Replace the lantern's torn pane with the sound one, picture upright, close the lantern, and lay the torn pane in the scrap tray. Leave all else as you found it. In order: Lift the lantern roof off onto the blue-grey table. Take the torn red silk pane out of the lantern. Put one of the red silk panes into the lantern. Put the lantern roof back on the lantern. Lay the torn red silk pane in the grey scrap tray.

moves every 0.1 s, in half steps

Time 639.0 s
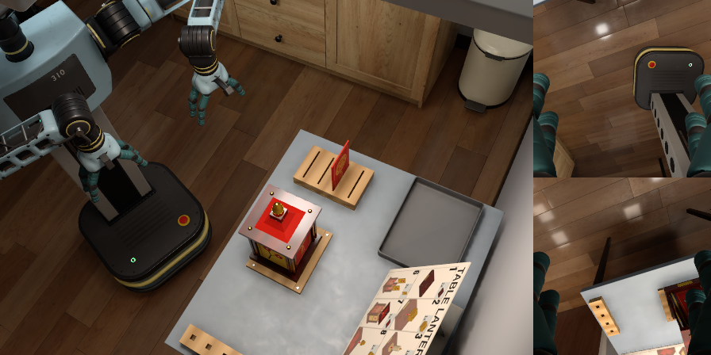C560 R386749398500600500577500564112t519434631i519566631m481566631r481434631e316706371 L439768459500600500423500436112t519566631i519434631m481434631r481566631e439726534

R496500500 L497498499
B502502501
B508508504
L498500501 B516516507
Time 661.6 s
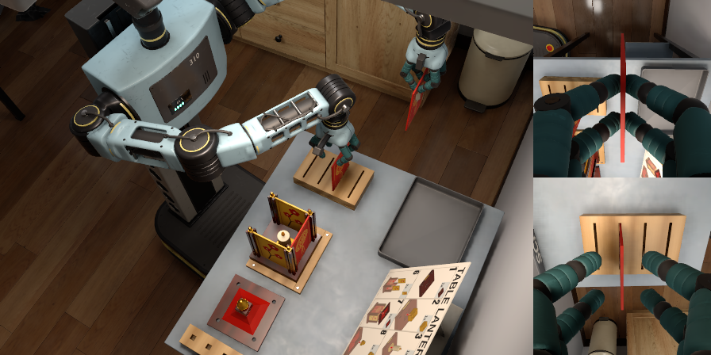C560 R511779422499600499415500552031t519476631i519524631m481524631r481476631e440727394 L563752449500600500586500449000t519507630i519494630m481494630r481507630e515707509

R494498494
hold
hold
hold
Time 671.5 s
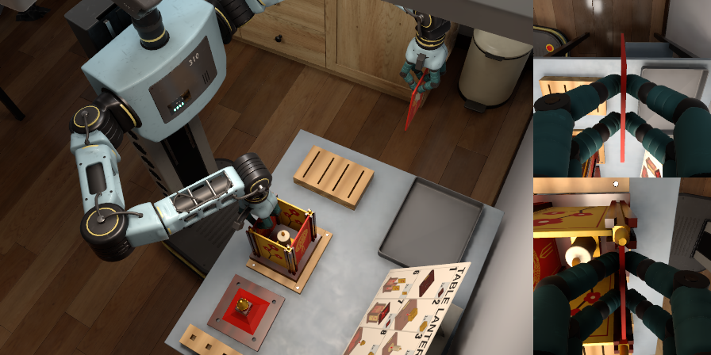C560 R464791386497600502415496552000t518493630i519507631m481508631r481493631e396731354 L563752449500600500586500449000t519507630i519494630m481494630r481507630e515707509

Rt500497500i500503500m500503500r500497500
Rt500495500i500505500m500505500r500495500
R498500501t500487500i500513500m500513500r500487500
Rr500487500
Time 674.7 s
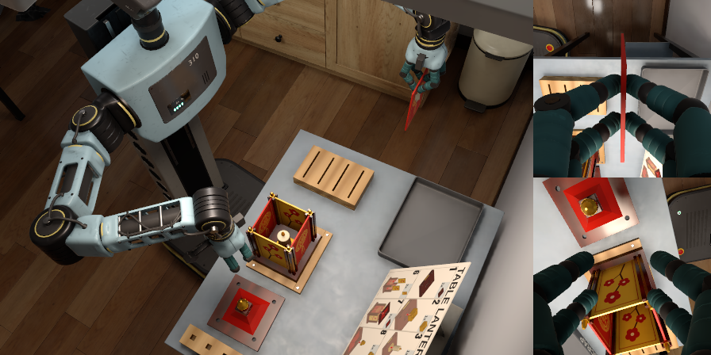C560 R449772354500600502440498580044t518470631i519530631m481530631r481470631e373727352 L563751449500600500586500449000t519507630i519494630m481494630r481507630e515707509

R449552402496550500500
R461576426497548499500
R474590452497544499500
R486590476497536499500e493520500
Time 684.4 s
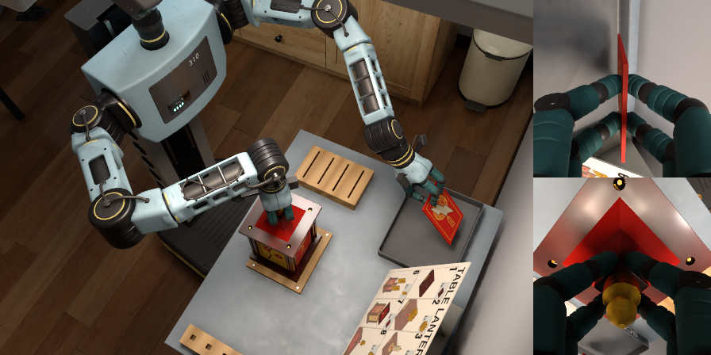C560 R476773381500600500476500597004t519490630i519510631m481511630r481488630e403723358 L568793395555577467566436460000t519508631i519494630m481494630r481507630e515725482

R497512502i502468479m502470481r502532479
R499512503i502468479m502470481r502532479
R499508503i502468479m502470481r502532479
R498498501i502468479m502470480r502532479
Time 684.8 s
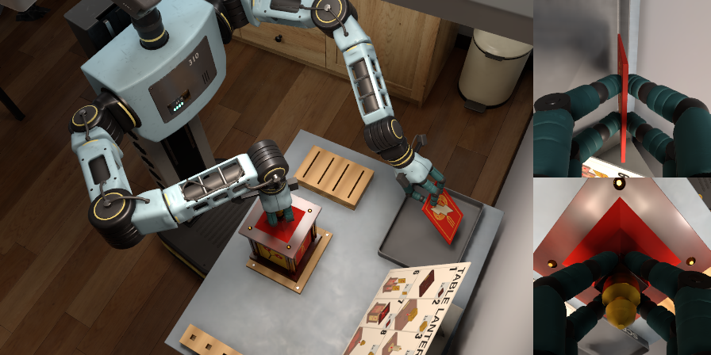C560 R476775381500600500476500597004t519490630i519510631m481510630r481488630e403723358 L568792395555577467566436461000t519508631i519494630m481494630r481507630e515725482

Ri502468479m502470480r502532479
Ri502468479m502470480r502532478
Ri502468479m502470481r502532479
Ri502468479m502470481r502532479
Ri502468479m502470480r502532479
Rt499515493i502472483m502473484r502528483
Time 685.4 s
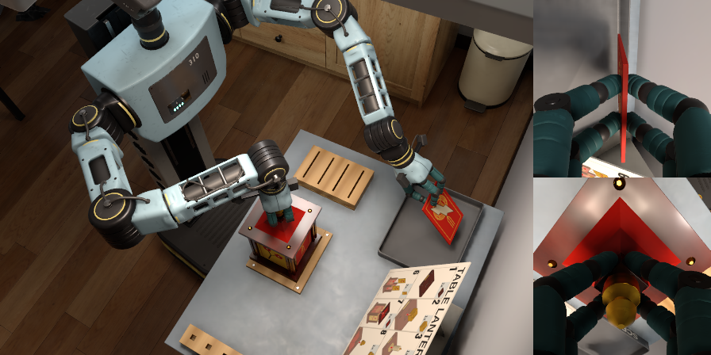C560 R476775381500600500476500597004t519490630i519510631m481511630r481489630e403724358 L568793395555577467566436460000t519508631i519494630m481494630r481507630e515725482

Rt499506497i501487494m501488494r501513494 L500508500
Rt500499500i500501500m500501500r500499500 L503522498
Rt500497500i500503500m500503500r500497500 L508538493
Rt500496500i500505500m500504500r500496500 L510552489
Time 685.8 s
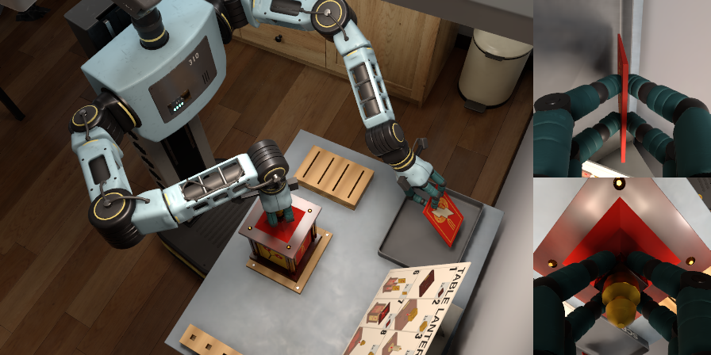C560 R476775381500600500476500597010t519487630i519513631m481513631r481485631e403724358 L569796394555577467566436460000t519508631i519494630m481494630r481507630e514727481

Rt499485501i500517500m500515500r500486500 L507558491
Rt499474500i500528499m500526499r500475499 L499556498
R499490503t499480501i500523500m500522500r500480500 L489548504
R498478504t500490500i500512500m500512500r500489500 L482540513e506528506
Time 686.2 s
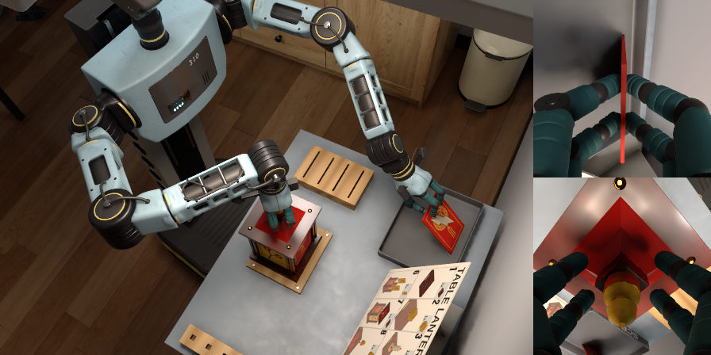C560 R476774381500600500476500597056t518464631i519536631m481535631r481465631e403723358 L569805393555577467566436460000t519507631i519494630m481494630r481507630e514733478

R498450504i500502500 L479534515
R497424502t500497500i500503500m500504500r500496500 L477532516
R490408499t500485500i500515500m500515500r500484500 L478534513
R477402497t500473500i500527500m500527500r500473500 L476540514i500530479m500531477
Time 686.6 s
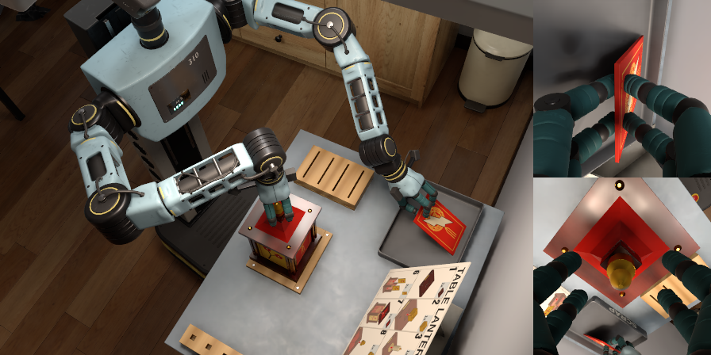C560 R475763381501600500476500597071t519456631i519543632m481543631r481457631e403720359 L566810395555576467566435461000t519507630i519493630m481493630r481506629e515735480

R448418491t500475500i500526500m500526500r500473500 L478538513
R417438486t500483499 L479534512
R389460482e407492476 L484524509t500483492i500531477r500471480
R374472479t500498500m500503500 L490514506t500486493i500528481m500529480r500475484
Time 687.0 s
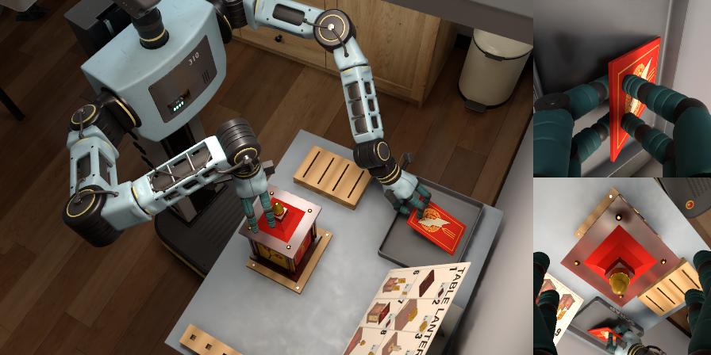C560 R463753379501600500476500597112t519434631i519565631m481565631r481434631e394717357 L563816397556576467565435461000t519506630i519492631m481492631r481506629e515737481

R367478479 L493504504t500494498i500513494m500513494r500489495
R367482479 L496498505t500501500i500499500m500499500r500501500
R379484481 L498496504t500503500i500498499m500498499r500503500
R395488483 Lt500505500i500497499m500497499r500505500
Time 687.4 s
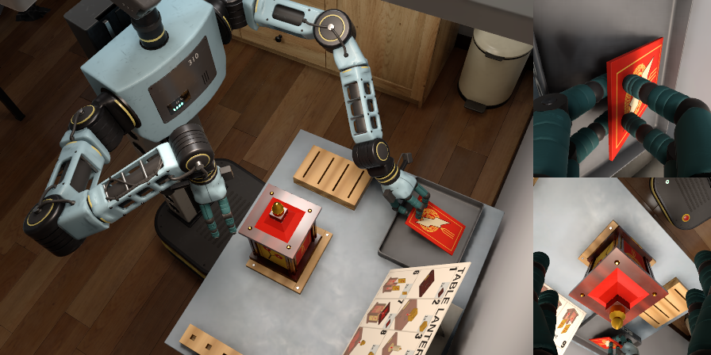C560 R443750376502600500476500597112t519434631i519566631m481566631r481434631e375718354 L563816397555577467566436461003t519508630i519489632m481489631r481508629e515737481

R419490489 L493496504t500509501i500493499m500494499r500509501
R442494492 L489494509t500508501i500493500m500493500r500511502
R466496497 L482494513t500505501i500495500m500496500r500506502
L477494516i500498500
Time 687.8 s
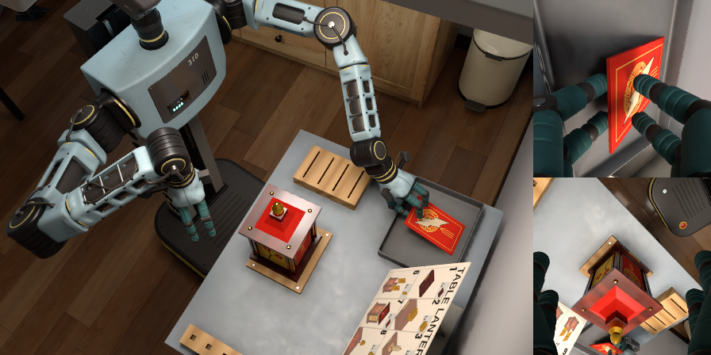C560 R434749374501600500476500597112t519434631i519566631m481566631r481434631e365721354 L561815398555577467566436461017t519516631i519483631m481483631r481517631e516737482

L475492517
L473492518
L475494517e507496519
L477494516e508506518
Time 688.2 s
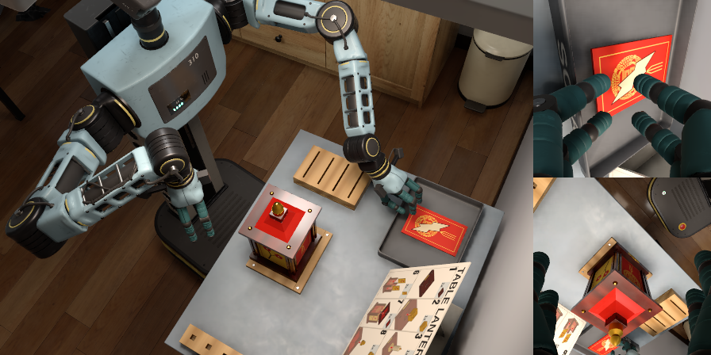C560 R434749374500600500476500597112t519434631i519566631m481566631r481434631e365721354 L557814401555577467566436461017t519517631i519483631m481483631r481517631e517735485

hold
hold
L495498503
hold
hold
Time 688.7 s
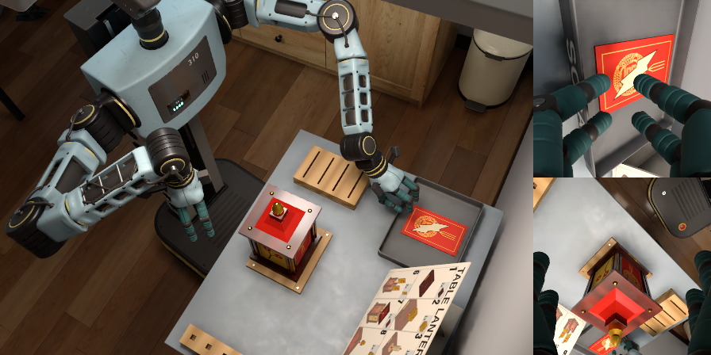C560 R434749374500600500476500597112t519434631i519566631m481566631r481434631e365721354 L555814401555577467566436460017t519517631i519483631m481483631r481517631e518735487

hold
L498488504
L494476506
L486452511
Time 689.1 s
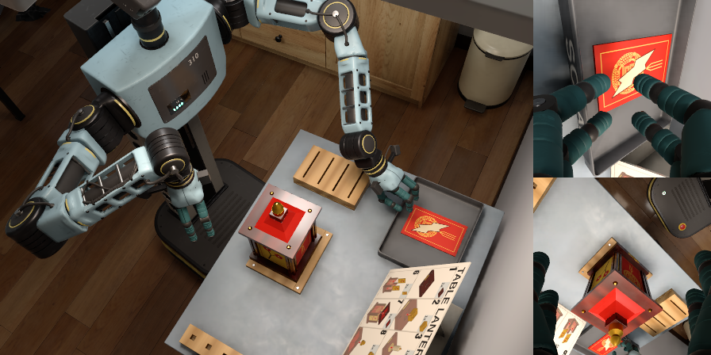C560 R434749374500600500476500597112t519434631i519566631m481566631r481434631e365721354 L555812402555577467566436460017t519517631i519483631m481483631r481517631e518735488

L478430518t500506500i500494500m500494500r500506500
L472408531t500518500i500482500m500482500r500518500
L467398543t500529500i500471500m500471500r500529500e507442556
L464396554t500536500i500464500m500463500r500537500e504438562
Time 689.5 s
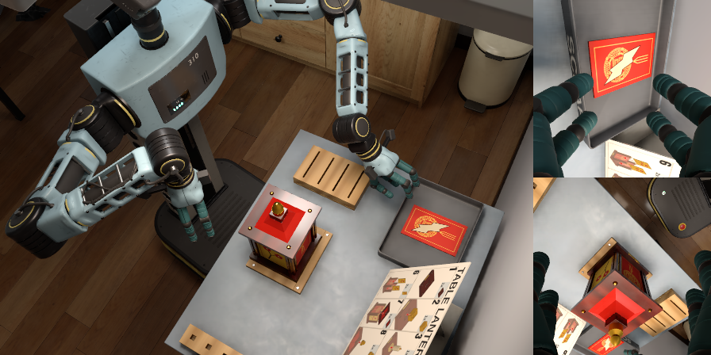C560 R434749374500600500476500597112t519434631i519566631m481566631r481434631e365721354 L551798406555576467566435461057t519538632i519464632m481465632r481535632e519728494

L463400559t500532500i500465500m500464500r500536500
L464412556t500522499i500475499r500525499
L469428551t500511499
L477446537
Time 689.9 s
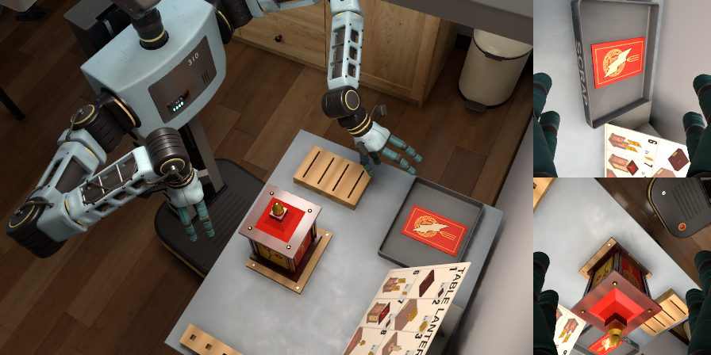C560 R434749374500600500476500597112t519434631i519566631m481566631r481434631e365721354 L546785415555576467565435461112t519565631i519435631m481434631r481565632e520720505

L485462525
L490478515
hold
hold
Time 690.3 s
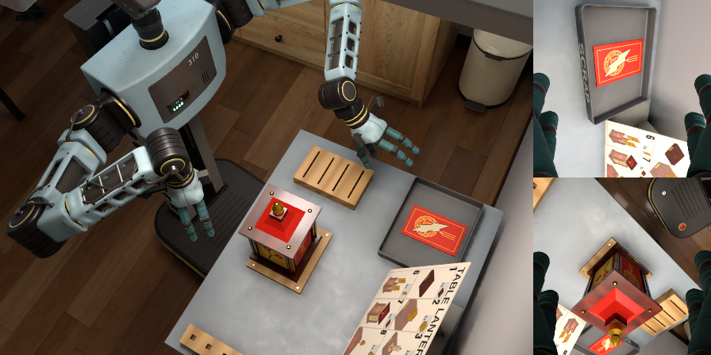C560 R434749374500600500476500597112t519434631i519566631m481566631r481434631e365721354 L544781417555577467566436461112t519566631i519434631m481434631r481565631e519718508

hold
L499498503
hold
hold
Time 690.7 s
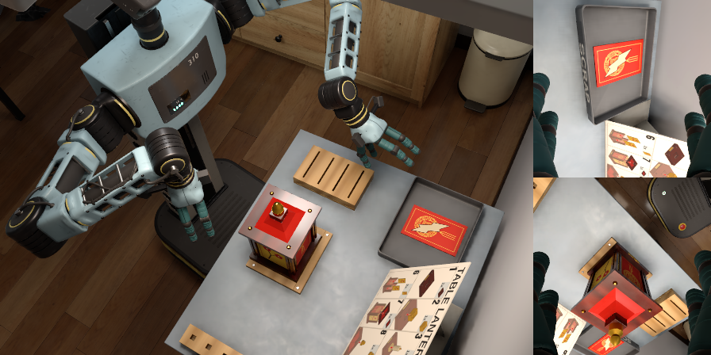C560 R434749374500600500476500597112t519434631i519566631m481566631r481434631e365721354 L544781417555577467566436461112t519566631i519434631m481434631r481565631e519718509

hold
hold
hold
hold
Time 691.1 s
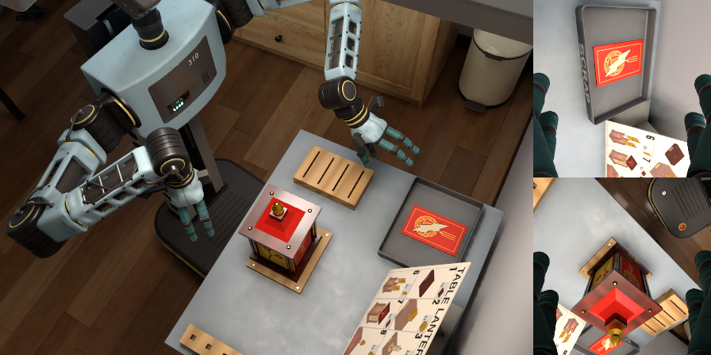C560 R434749374500600500476500597112t519434631i519566631m481566631r481434631e365721354 L544781417555577467566436461112t519566631i519434631m481434631r481565631e519718509

done
